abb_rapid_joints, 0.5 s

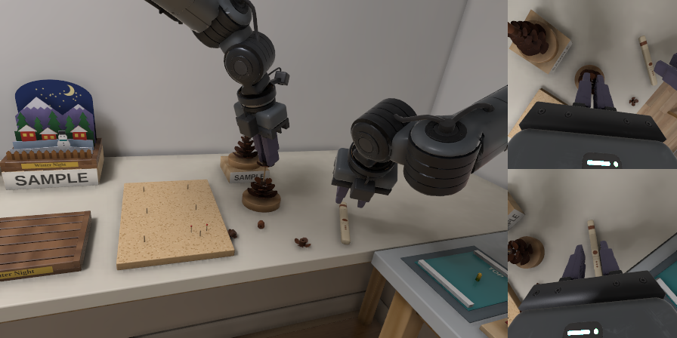R joints 16 26 -97 92 77 -73 -128, 305 -160 68, 50 -29 -81, -51 -86 -1, 30. L joints 50 19 -92 81 -42 -29 -112, 427 -31 107, 16 -34 -93, -90 -44 0, 11. Torso joints 639. Base. Camera -144 221 354, 85 -33 -41, -32 -94 10
T_ROB_R: MoveAbsJ [15.5,26.2,-96.9,92.4,76.5,-73.0,-127.8], vmax, fine, tool0;
T_ROB_R: g_MoveTo 30.4;
T_ROB_L: MoveAbsJ [49.6,18.8,-91.6,81.2,-41.9,-28.8,-111.9], vmax, fine, tool0;
T_ROB_L: g_MoveTo 11.4;
Set_torso [639.2];
Set_base [0.0,0.0,0.0];

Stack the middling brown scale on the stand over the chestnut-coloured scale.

T_ROB_L: MoveAbsJ [49.4,18.6,-91.9,80.7,-41.3,-28.6,-112.3], vmax, fine, tool0;
T_ROB_L: g_MoveTo 9.3;
Set_base [0.0,-0.1,0.0];
